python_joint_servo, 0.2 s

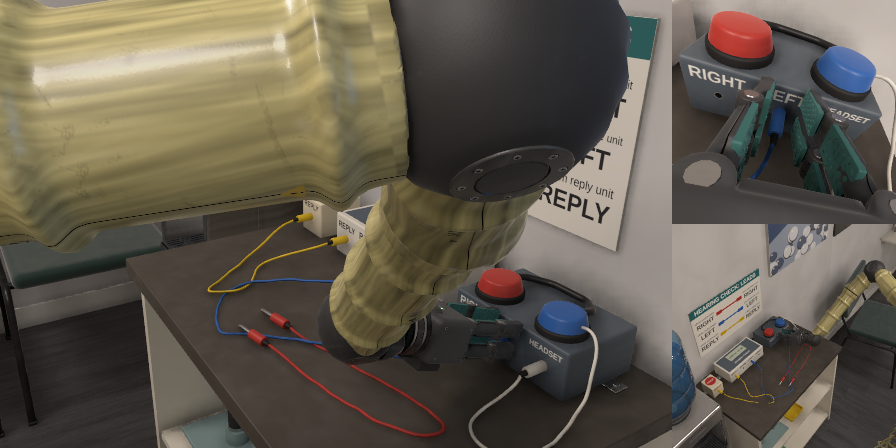R joints 111 53 31 107 2 61 130, 850 -476 58, 87 -34 -35, -37 -93 -1, 28. Torso joints 637. Camera 112 -747 516, 76 53 -38, 58 -81 1
arm.servo_j([1.935, 0.927, 0.535, 1.873, 0.031, 1.063, 2.273])
arm.gripper.move(0.028)
torso.move(0.637)

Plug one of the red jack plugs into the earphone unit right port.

arm.servo_j([1.936, 0.929, 0.534, 1.875, 0.030, 1.064, 2.272])
